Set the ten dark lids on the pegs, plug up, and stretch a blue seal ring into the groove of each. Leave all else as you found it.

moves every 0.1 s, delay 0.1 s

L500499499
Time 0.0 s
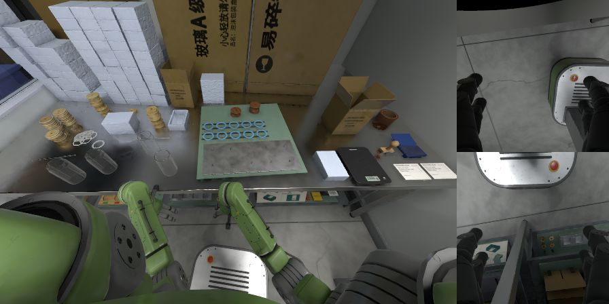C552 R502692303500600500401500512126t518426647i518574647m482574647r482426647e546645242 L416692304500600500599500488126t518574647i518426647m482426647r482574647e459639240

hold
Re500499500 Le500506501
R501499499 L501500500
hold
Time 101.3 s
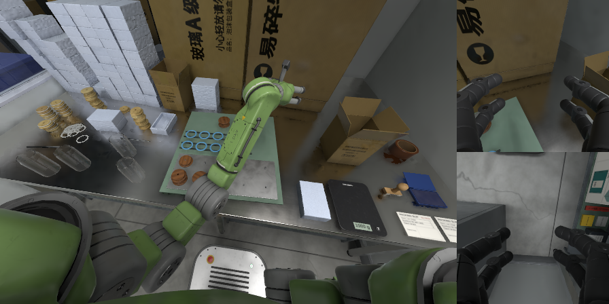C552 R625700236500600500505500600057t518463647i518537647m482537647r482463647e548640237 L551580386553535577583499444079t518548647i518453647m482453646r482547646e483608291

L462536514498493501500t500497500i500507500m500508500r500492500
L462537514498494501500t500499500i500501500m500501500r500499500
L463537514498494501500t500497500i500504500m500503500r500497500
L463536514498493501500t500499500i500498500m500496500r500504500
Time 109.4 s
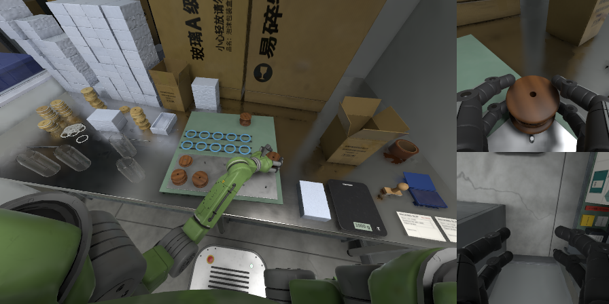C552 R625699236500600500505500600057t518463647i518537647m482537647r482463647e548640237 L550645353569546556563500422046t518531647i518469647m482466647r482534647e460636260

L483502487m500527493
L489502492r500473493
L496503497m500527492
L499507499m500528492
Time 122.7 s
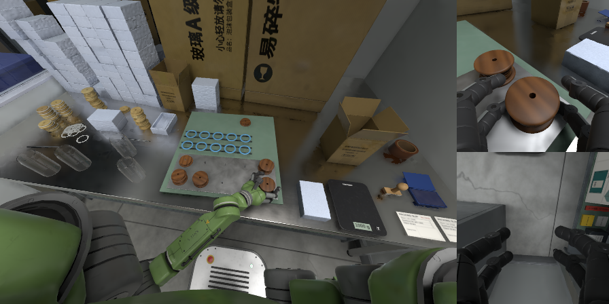C552 R625700236500600500505500600057t518463647i518537647m482537647r482463647e549640238 L541652324570544557563500423073t518545647i518455647m482466646r482534646e439635240

Lm500507498r500493498
Lm500505499r500495499
Lm500503499r500498499
Lm500501500r500499500
Lm500499500r500502500
Lm500497500r500503501
Lm500495500r500505501
Lm500494500r500506501
Lm500494500r500506500
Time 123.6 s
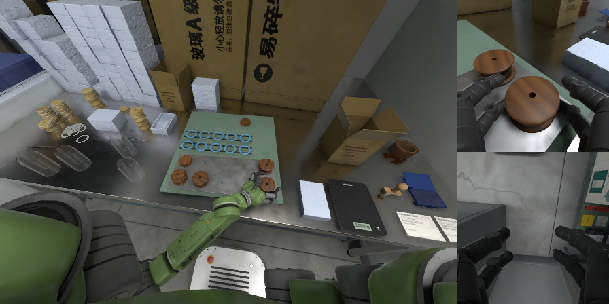C552 R625699236500600500505500600057t518463647i518537647m482537647r482463647e548640238 L541652324569544557563501423074t518545647i518455647m482461646r482539647e439635239

Lm500495501r500506500
Lm500496501
hold
Lm500499500
hold
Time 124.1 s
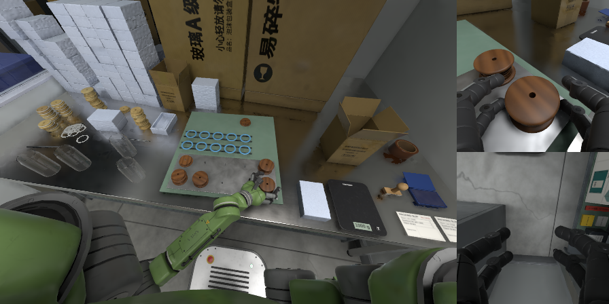C552 R625699236500600500505500600057t518463647i518537647m482537647r482463647e548640238 L541652324569544557563501423074t518545647i518455647m482455647r482545647e439635239

hold
L491489493
L482478488
L478473495500499500500
L480475509500497500500
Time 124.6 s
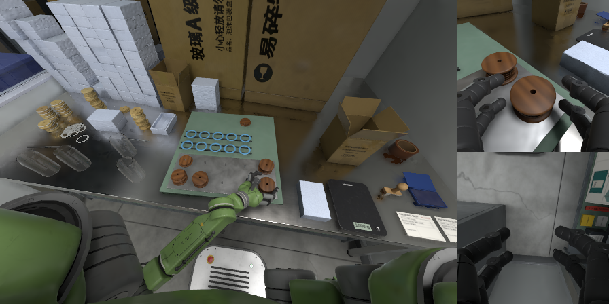C552 R625700236500600500505500600057t518463647i518537647m482537647r482463647e548640238 L536646321569544557563501423074t518545647i518455647m482455647r482545647e436634237

L486485530500494500500
L490495547499492500500
L492501555499492500500
L492502556500492500500e528508527
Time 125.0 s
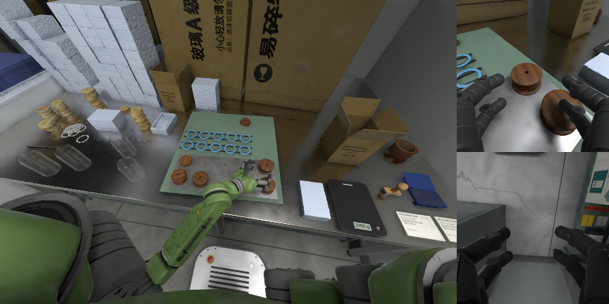C552 R625699236500600500505500600057t518463647i518537647m482537647r482463647e549640238 L531641335564544562570500428074t518545647i518455647m482455647r482545647e441633238

L492502556500491501500e526506531
Re500500500 L491502556499491501500e524504534
L491502555499491500500
L492503556500491500500
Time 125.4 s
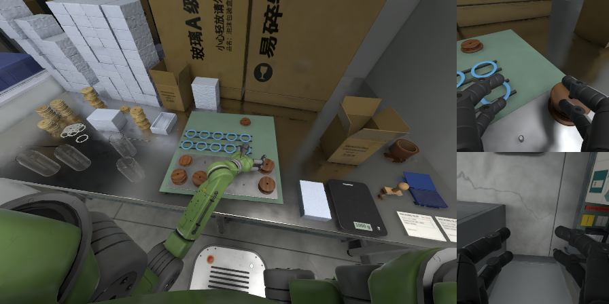C552 R625699236500600500505500600057t518463647i518537647m482537647r482463647e548640238 L527642358557545569577500437074t518545647i518455647m482455647r482545647e452635250

L492502556500491501500
L492502556500491501500
L492502555500491500500
L492502555500491500500
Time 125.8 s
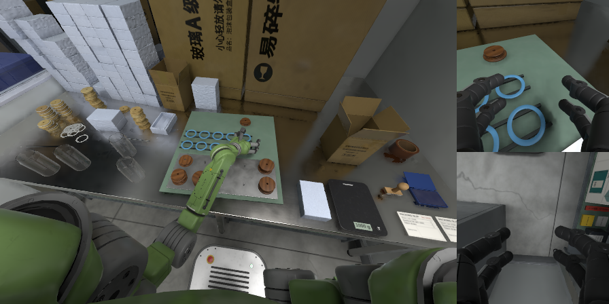C552 R625699236500600500505500600057t518463647i518537647m482537647r482463647e548640238 L524643382548546575584500446074t518545647i518455647m482455647r482545647e460634266

L492502555499491501500
L492502555499491501500
L493501554500491500500
L493501551500492500500
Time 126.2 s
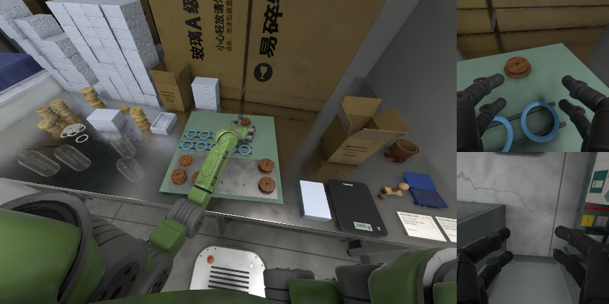C552 R625699236500600500505500600057t518463647i518537647m482537647r482463647e548640237 L520644405538547579590499457074t518545647i518455647m482455647r482545647e466629283

L496500532500495500500
L498500511
hold
hold
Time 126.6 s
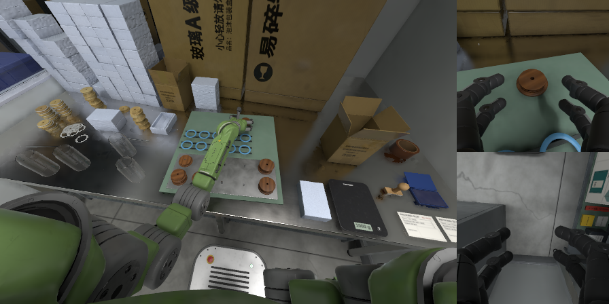C552 R625699235500600500505500600057t518463647i518537647m482537647r482463647e548640237 L519645416533548581593499462074t518545647i518455647m482455647r482545647e469623294

hold
hold
L500500500
L500500500
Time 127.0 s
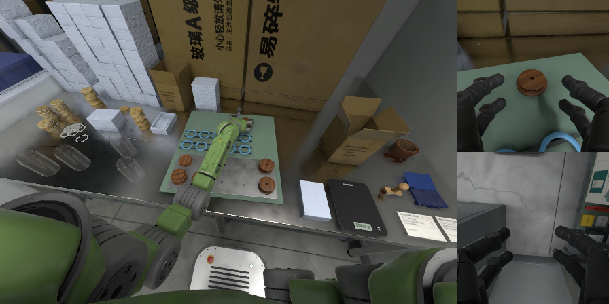C552 R625699236500600500505500600057t518463647i518537647m482537647r482463647e548640237 L519645416533547582593499463074t518545647i518455647m482455647r482545647e469624294

hold
hold
L502507508
L505514518501500500500
L506515521
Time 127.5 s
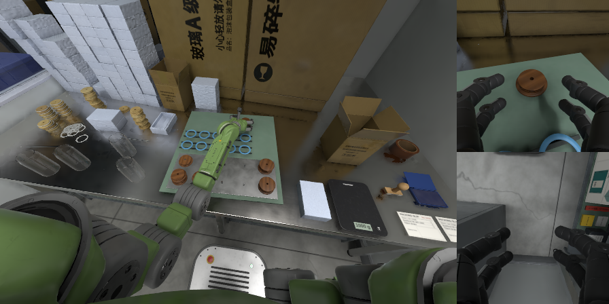C552 R625699236500600500505500600057t518463647i518537647m482537647r482463647e548640238 L519646418533547582593499462074t518545647i518455647m482455647r482545647e470623295

L506512520
L506507517
L506504516
L506502515
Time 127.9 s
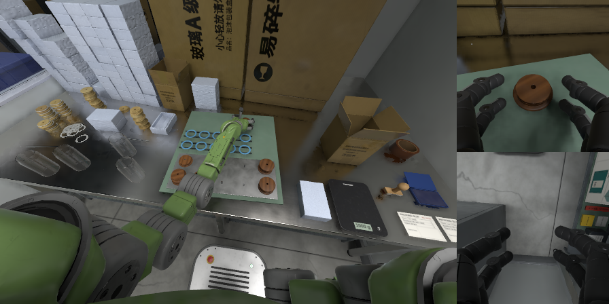C552 R625699236500600500505500600057t518463647i518537647m482537647r482463647e548640237 L522651426533547582593500463074t518545647i518455647m482455647r482545647e473619303

L505502514
L503501509
hold
hold
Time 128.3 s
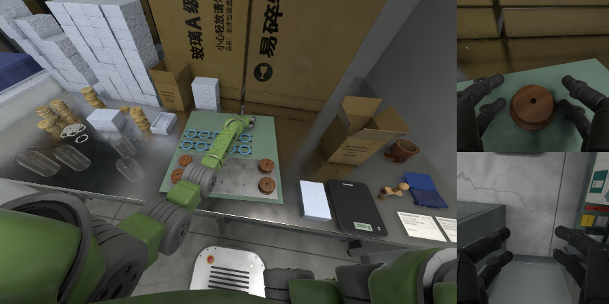C552 R625699236500600500505500600057t518463647i518537647m482537647r482463647e548640237 L525652432533547582593500462074t518545647i518455647m482455647r482545647e475614309

Lt500497500i500503500m500503500r500497500
Lt500492500i500508500m500508500r500492500
Lt500488500i500512500m500512500r500488500
Lt500489500i500512500m500512500r500488500
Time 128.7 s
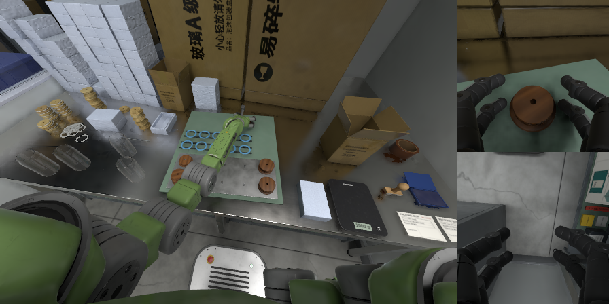C552 R625699236500600500505500600057t518463647i518537647m482537647r482463647e548640237 L525652432533547582593500462069t518542647i518457647m482457647r482543647e475614309

Lt500497499i500505499m500505499r500494499
Lt500496498i500508498m500509498r500491498
Lt500493498i500513497m500515497r500485497
Lt500492498m500516497r500484497
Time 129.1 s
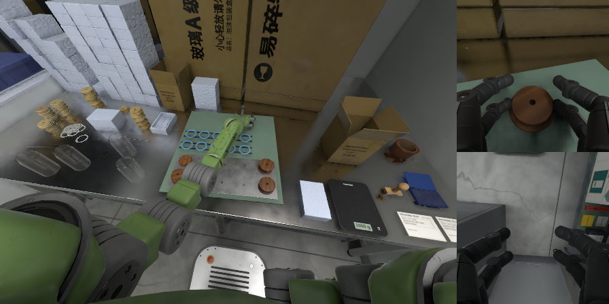C552 R625699236500600500505500600057t518463647i518537647m482537647r482463647e548640237 L525652432533547582593500462049t518533646i518468646m482465646r482535646e475614309

Lt500490498i500512497m500519496r500481496
Lt500504502i500492503m500504501r500497501
Li500490503r500496501
Lm500505500
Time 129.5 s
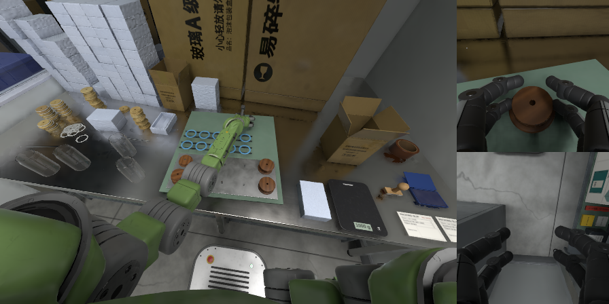C552 R625699236500600500505500600057t518463647i518537647m482537647r482463647e548640237 L525652432533547582593500462028t518524644i518480644m482465646r482534646e475614309

Lm500506500r500494500
Li500498500m500507499r500493499
Lm500508499
Lr500492499
Lm500509499r500491499
Lr500491498
Lm500510498r500490498
L499499499m500511498r500489498
L499488499r500489498
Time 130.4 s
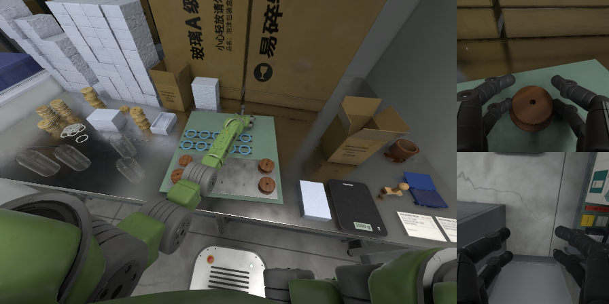C552 R625699236500600500505500600057t518463647i518537647m482537647r482463647e548640237 L525652432533547582593500462045t518531647i518469647m482465647r482534647e475614309

L499476499m500512498r500488498
L500468496500501500500
L500470489500504500500m500513497r500487497
L500479474500510500500m500514497
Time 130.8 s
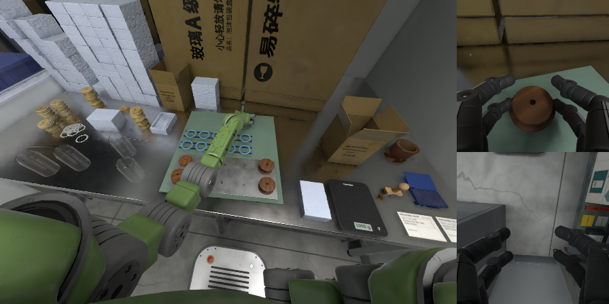C552 R625699235500600500505500600057t518463647i518537647m482537647r482463647e548640237 L525645431534547582593500462045t518531647i518469647m482466647r482534647e475613308

L500489461500516500500r500486497
L500496454500520500500m500515497
L501498453501522500500r500485497
L501500453500522500500m500516497r500484497
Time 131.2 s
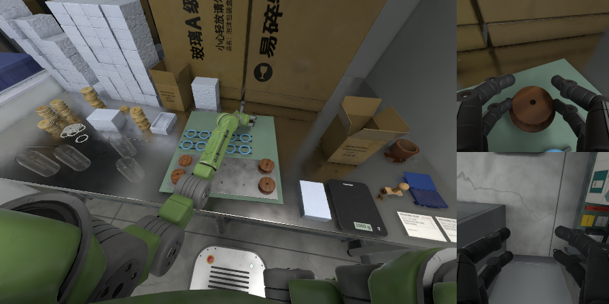C552 R625699236500600500505500600057t518463647i518537647m482537647r482463647e548640237 L526639417548547574583500445046t518531647i518469647m482466647r482534647e469619299

L502501452500521500500m500516496
L501500452500521499500m500517496r500483496
Re500499500 L501500452500521499500e489513484
L501500453500522500500m500517496r500482496
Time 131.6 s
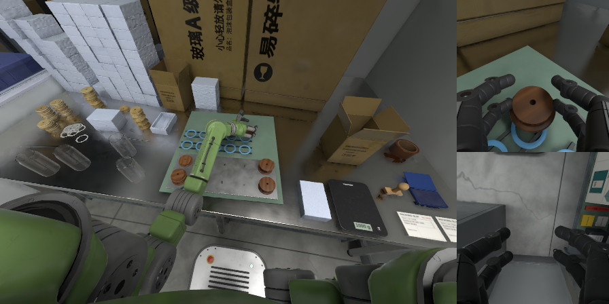C552 R625699236500600500505500600057t518463647i518537647m482537647r482463647e548640237 L527639397568547557564501423046t518531647i518469647m482466647r482534647e463625289

L502501453499522500500m500518496
L502501453499521500500r500481496
L502500453500521500500m500519496
L502500453500522500500m500519495r500480495
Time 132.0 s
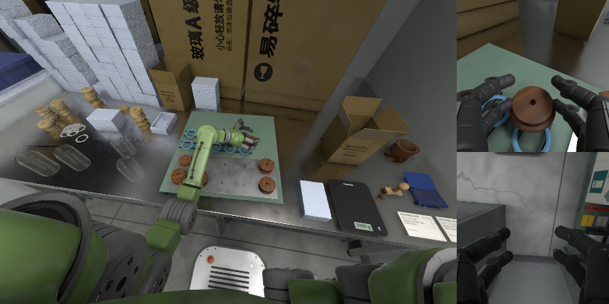C552 R625699236500600500505500600057t518463647i518537647m482537647r482463647e548639237 L528639377581547535539501408046t518531647i518469647m482466647r482534647e460628283

L502500453499522499500m500520495
L502500453499521499500r500479495
L502501456499520500500m500521495r500478495
L502500472500513500500
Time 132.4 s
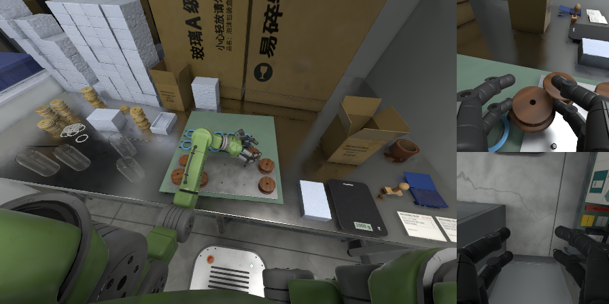C552 R625699236500600500505500600057t518463647i518537647m482537647r482463647e548639237 L530640357588547510510501401046t518531647i518469647m482466647r482534647e458629278

L501500489500506500500
L500500498m500522494r500477494
hold
Lm500523494r500476494
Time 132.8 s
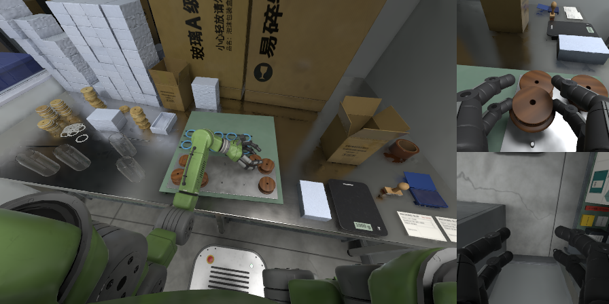C552 R625699236500600500505500600057t518463647i518537647m482537647r482463647e548639238 L530640350588547499499501400046t518531647i518469647m482466647r482534647e458629278

hold
L496500499m500524494r500475494
L488501499500500499500
L481502499500500498500r500474493
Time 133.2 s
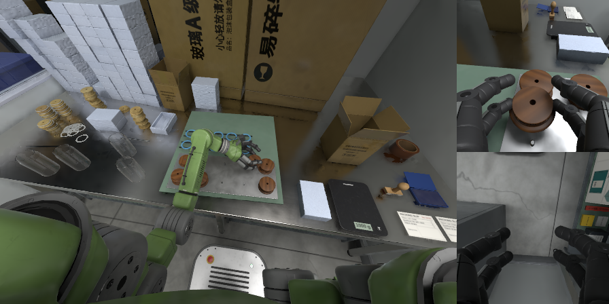C552 R625699236500600500505500600057t518463647i518537647m482537647r482463647e548639238 L529640350588547499499501400046t518531647i518469647m482467647r482534647e458629278

L477504499500500498500m500525493
L479506499500500498500r500473493
L487512499m500526493
L494514498r500472492
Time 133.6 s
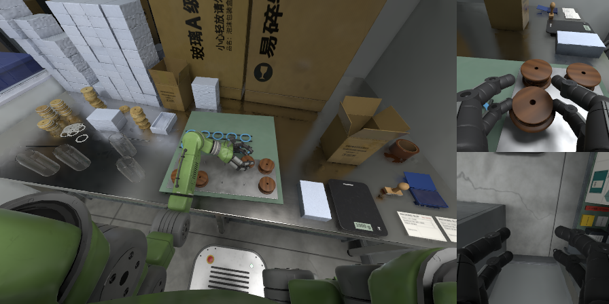C552 R625699236500600500505500600057t518463647i518537647m482537647r482463647e549639238 L521642350590544499499501400046t518531647i518469647m482466647r482534647e455630276

L496510499m500527493
L496505499
L497506499r500471492
L499508499m500528492
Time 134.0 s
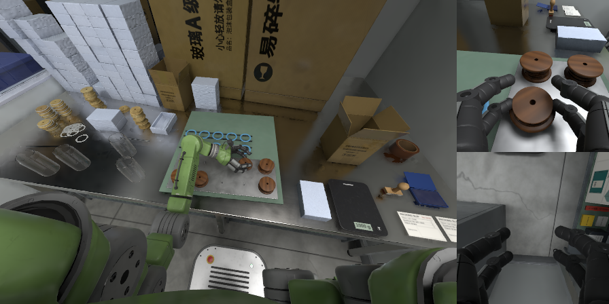C552 R625699236500600500505500600057t518463647i518537647m482537647r482463647e548639237 L519646350590544499499501400046t518531647i518469647m482467647r482534647e454631275

Lr500470491
Lm500529492
Lr500470491
Lm500530491
Lr500469491
Lm500531491
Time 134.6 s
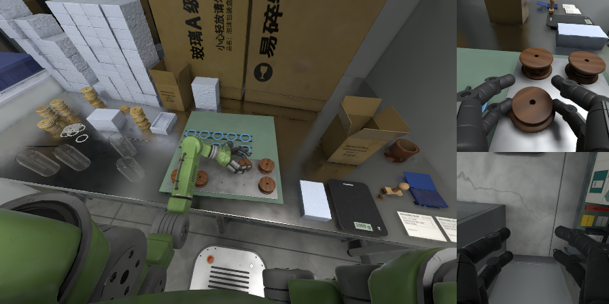C552 R625699236500600500505500600057t518463647i518537647m482537647r482463647e548639238 L519648350590545499499501400046t518531647i518469647m482466647r482533647e454631275

L499499499r500468490
hold
L499498499m500532490
Lr500467490
Lm500533490
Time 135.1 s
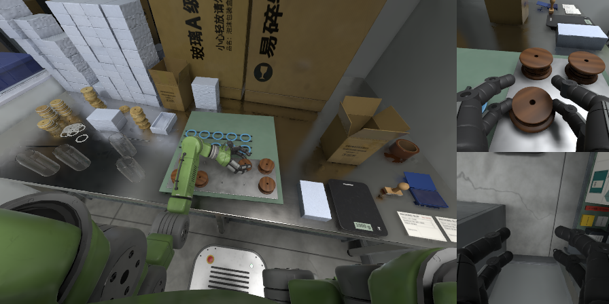C552 R625699236500600500505500600057t518463647i518537647m482537647r482463647e548639238 L519648350590544499499501400046t518531647i518469647m482466647r482533647e454631275

Lr500467489
L500503499m500534489
L500508499t500502500i500498500m500533490
L499508499t500507500i500493500m500527492r500473492
L499504499t500512500i500487500m500521494r500480494
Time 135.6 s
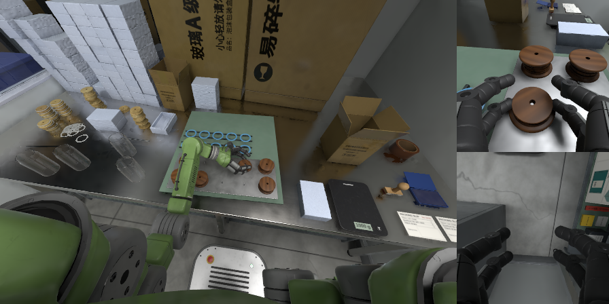C552 R625699236500600500505500600057t518463647i518537647m482537647r482463647e549639238 L519650350590544499499500400047t518532647i518468647m482466647r482533647e454632275

Lt500512500i500487500m500517495r500483495
Lm500515496r500485496
Lm500513497r500488497
Lm500511497r500490497
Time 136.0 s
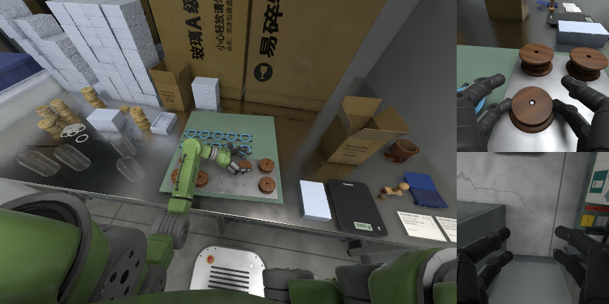C552 R625699236500600500505500600057t518463647i518537647m482537647r482463647e548639238 L519651350590544499499500400074t518545647i518455647m482466646r482534646e454632274

Lm500509498r500492498
Lm500507498r500494498
Lm500505499r500496499
Lm500503499r500498500
Lm500501500r500501500
Lm500499500r500502500
Lm500498501r500504501
Lm500496501r500505501
Lm500495501r500507501
Lm500493500r500507500
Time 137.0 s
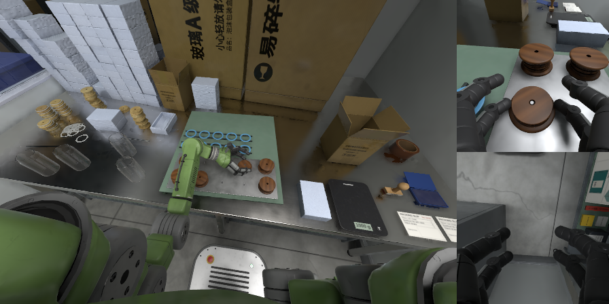C552 R625699236500600500505500600057t518463647i518537647m482537647r482463647e548639238 L519651350590545499499501400074t518545647i518455647m482462647r482539647e454632274

Lm500494500
hold
Lr500502500
hold
Lm500499500
hold
